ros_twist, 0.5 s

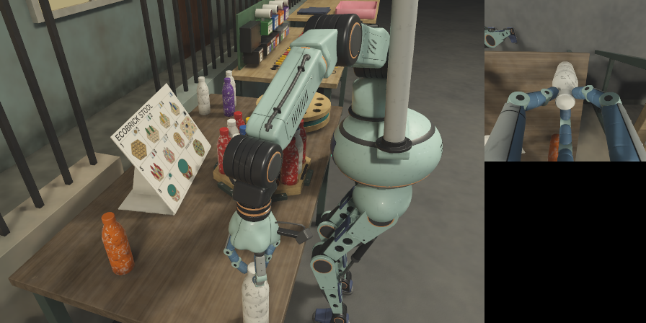R 158 662 171, 1 0 -100, 49 87 1, 24, tips 0 -20 145, 17 10 145, -17 10 145. Base. Camera 6 1114 724, 29 -79 -54, -94 -33 -4

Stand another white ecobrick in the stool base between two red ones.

twist: {linear: {x: 0.000, y: -0.008, z: 0.055}, angular: {x: 0.00, y: 0.00, z: 0.00}}
gripper: {position: 0.009}
thumb: {thumb_x: 0.000, thumb_y: 0.000, thumb_z: 0.000}
index: {index_x: 0.000, index_y: 0.000, index_z: 0.000}
middle: {middle_x: -0.002, middle_y: 0.001, middle_z: 0.001}
cmd_vel: {linear: {x: 0.000, y: 0.000}, angular: {z: 0.000}}
